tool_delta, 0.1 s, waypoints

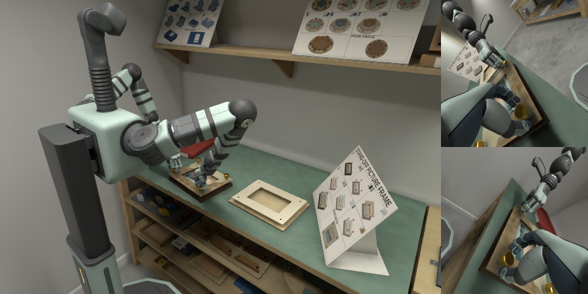R -90 687 1024, 0 100 0, -48 0 88, 36, tips 13 15 104, 20 63 105, 5 63 105, -8 34 55. L -237 687 1181, 0 100 1, -80 -1 60, 36, tips 13 -15 104, 20 -63 105, 5 -63 105, -8 -34 55. Base. Camera 1617, 0 43 90, 100 1 0

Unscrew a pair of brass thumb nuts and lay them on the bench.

R500499500500500524499t500500500i500499500m500500500r500500499 L500500500500500530501t500500500i500500500m500499500r499500500 B500501500
